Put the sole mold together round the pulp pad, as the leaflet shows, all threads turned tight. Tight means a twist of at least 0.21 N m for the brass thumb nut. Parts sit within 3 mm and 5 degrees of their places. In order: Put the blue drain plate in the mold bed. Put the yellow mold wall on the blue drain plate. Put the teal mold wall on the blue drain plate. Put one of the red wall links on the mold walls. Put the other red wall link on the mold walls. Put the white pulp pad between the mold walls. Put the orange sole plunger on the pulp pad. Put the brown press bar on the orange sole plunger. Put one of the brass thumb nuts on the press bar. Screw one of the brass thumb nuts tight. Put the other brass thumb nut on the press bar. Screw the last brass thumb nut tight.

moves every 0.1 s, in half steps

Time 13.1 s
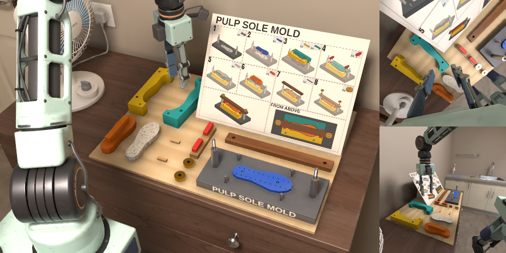C542 R479681508500600499554499416052e432579440

R444522589502462500500
R442526589500460500500
R442532589500462502500e490558550
R444534587502464502500
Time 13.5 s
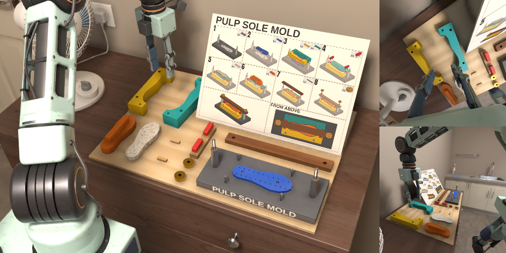C542 R468686525500600499573499432052e430590451

R447538582502464502500
R456540573502468500500
R465542557502474500500
R474542539502482502500
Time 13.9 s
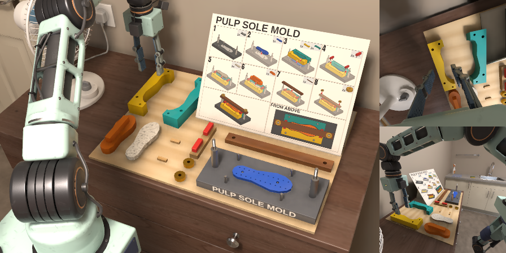C542 R457696542500600499588499453052e430605460

R487536520
R497526509502498500500
R500514502
R500506500
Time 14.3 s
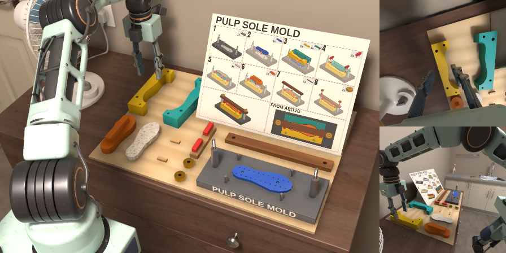C542 R456701544500600499589499455052e430609462

R500502500
R500502500
hold
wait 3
R502510500
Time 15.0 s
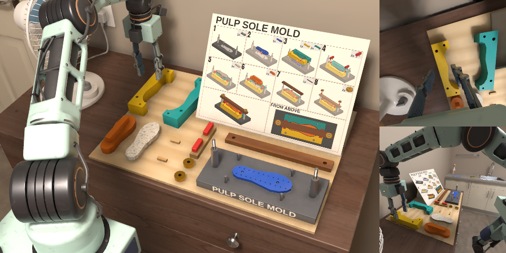C542 R456701544500600499589500455052e430609462

R502524500
R502538500502500502500
R502542500
R502534500
